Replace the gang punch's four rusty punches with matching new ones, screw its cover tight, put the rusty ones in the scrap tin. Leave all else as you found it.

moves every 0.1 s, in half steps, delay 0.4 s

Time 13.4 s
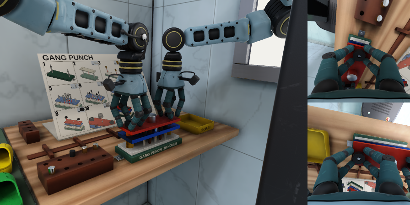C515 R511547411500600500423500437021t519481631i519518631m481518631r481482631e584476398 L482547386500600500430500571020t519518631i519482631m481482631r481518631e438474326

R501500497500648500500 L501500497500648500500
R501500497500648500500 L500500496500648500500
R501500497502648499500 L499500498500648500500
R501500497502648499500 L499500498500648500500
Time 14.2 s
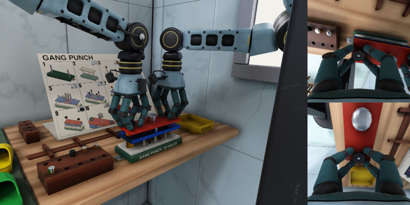C515 R510547411500600499445500583020t519481631i519518631m481518631r481482631e580487378 L482547386500600500578500563020t518518631i519482631m481482631r481518631e433463335

R501498497501648497500 L501500497500650500500
R499500498501648497500 L501500497500648500500
R499500498501648497500t500505500i500495500m500495500r500505500 L500500496500648500500t500495500i500504500m500505500r500496500
R498500497502648499500e432498435 L501500497500648500500r500496500
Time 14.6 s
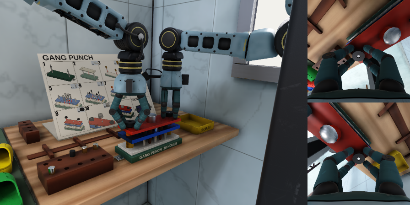C515 R511547411499600499525501597020t519482631i519518631m481518631r481482631e573490366 L482547386500600500599500485020t519518631i519482631m481482631r481518631e432458338

R500498496502622499500t500505500i500494500r500506500 L499500498500624500500i500504500r500496500
R501500497502578499500t500505500i500495500m500495500r500505500 L499500498500580500500t500496500i500505500m500504500r500496500
Rt500501500i500498500m500499500r500501500 Lt500496500m500504500r500496500
Rt500506497i500491496m500492497r500508496 L502500499t499500500i500501500m500500501r500499500
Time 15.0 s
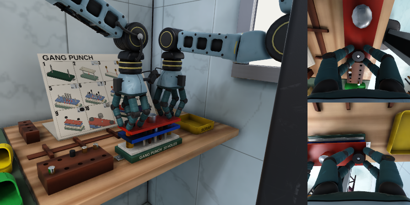C515 R511547411499600499589501546016t519484631i519516631m481516631r481484631e562491354 L482547386500600500555500416016t519516631i519483631m481484631r481516631e433453342

Rt500506497i500490496m500491496r500509496 Lt500488494i500521490m500520490r500480490
Rt500507497i500489495m500490496r500510496 Lt500479489i500532481m500531481r500469481
Ri500492497m500493497 L501498497500498500500t500483491i500527485m500526484r500474485
R501496497500468500500t500505499i500492497m500494498r500508497 L502496496500466500500t499488494i500519489m500519489r500482490
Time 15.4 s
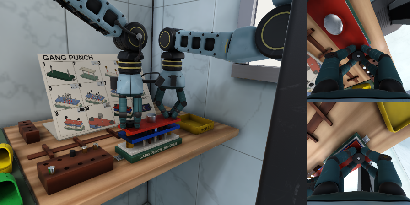C515 R510547411500600500600500504008t519487631i519512631m481512631r481489631e558491350 L482547386500600500513500401007t519510631i519487631m481489631r481512631e433452343

R499496498500422500500t500505498i500491496m500493497r500509496 L502496496500420500500
R499496498500380500500t500505498i500489495m500491496r500510495 L502496496500380500500
R501496497500360500500t500506497i500488494m500489495r500512494e565502568 L502496496500360500500t499490495i500517490m500518490r500484491
R501496497500354500500t499506497i500486493r500513494 L501496497500354500500t499492496i500515492m500516491r500486492
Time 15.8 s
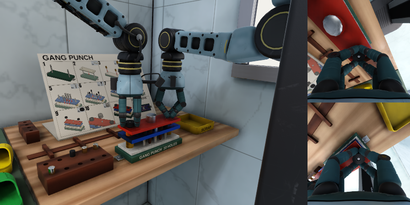C515 R510547411500600500600500504000t519492629i519508630m481507629r481493629e558491350 L482548386500600500513500401000t520504628i519496628m481496628r481503627e433452343

R501498497498352501500t499507497i500485493m500488494r500514493 L501496497500350500500t499493497i500513494m500514493r500488494
R501498497498352501500t499507497m500487494r500515493 L501496497500350500500t499494498i500511495m500513494r500490495e500534477
R501496497498352501500t500508497i500484492m500486493r500516492 L501496497500350500500t499494498i500510495m500511495r500491496
R501496497498352501500t500509496i500482491m500484492r500517491 L501498497500350500500t499495498i500509496m500510495r500492496
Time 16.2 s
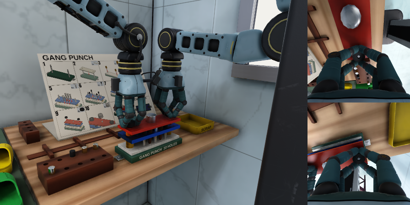C515 R510547411500600500585500553000t519493629i519507630m481507629r481493629e565492356 L482547386500600500561500421000t519504628i519496628m481495629r481503628e433454341

R501496497498352501500i500482490r500518490 L501498497500350500500t499497499i500506498m500507497r500495498
R501498497498352501500i500484492m500485493r500516492 L501498497501350502500t499499500i500504499m500504498r500497499
R501496497498352501500t499504499i500489495m500490496r500511495 L501498497501350502500t499500500i500502499m500502499r500499500
R501496497500352500500t499502500i500492497m500494498r500508497 L501498497501352502500t499501500i500501499m500502499r500500501
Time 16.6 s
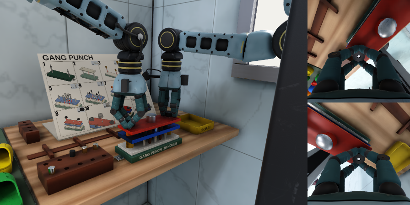C515 R510547411501600500507500600000t519494629i519507630m481506629r481494629e576489372 L482547386500600500600500502000t519505629i519495629m481495629r481504629e433460336

R501496497500352500500t499500501i500495498m500497499r500505498 L501498497500352500500i500501500m500501500r500501501
R501498497500352500500t499499500i500497498m500498499r500503498 L501500497500352500500t499501500i500500501
R501498497500352500500t499498501i500498499m500499500r500502499 L501500497500350500500t499501501i500499501m500501500r500502501
R501498497500352500500i500499499m500500501r500501499 L501500497500350500500m500499500
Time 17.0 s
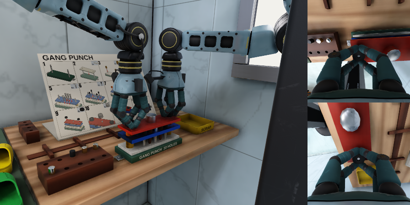C515 R510547411500600500431500572000t520496629i519506630m481505629r481494630e581485383 L482547386500600500565500576000t519506630i519494630m481493630r481505629e433465333

R501498497500352500500t499498501r500501500 L501500497500352500500
R501498497499352498500i500499500m500501500r500501500 L501500497500352500500
R502498499499352498500t499498501i500499500r500501500 L501500497500352500500
R502500499499352498500i500501500m500502500 L501500497501352502500i500499500r500502500
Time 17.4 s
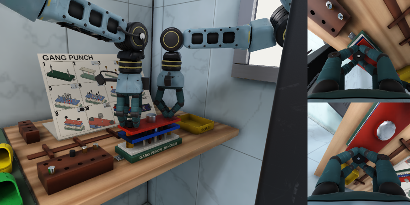C515 R510547411500600501400500497000t519494630i519507630m481506630r481493630e584479393 L482547386500600500488500599000t519508630i519493630m481493630r481505630e436471329

R502500499500352500500r500501500 L501500497501352502500t500501500
R502500499500352500500 L501500497500350500500
R501498497500352500500t500498501 L501500497500350500500
R501498497500352500500 L499500498500352500500
